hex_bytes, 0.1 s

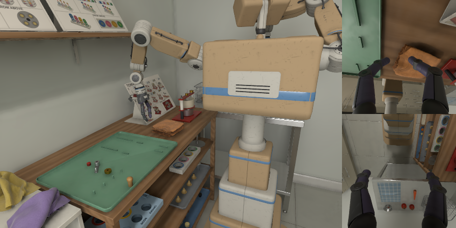R 491 190 1191, 0 100 0, -88 0 47, 126, tips 0 -74 146, 0 74 147. L -153 415 1161, 19 98 -5, 24 0 97, 42, tips 0 30 146, 0 -29 146. Base. Camera 518, -2 33 94, 100 5 0

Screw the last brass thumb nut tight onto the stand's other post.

7E480F8068048088000008008008008008008008068188048087FF7FEAB28008008008008008007AD7D7800
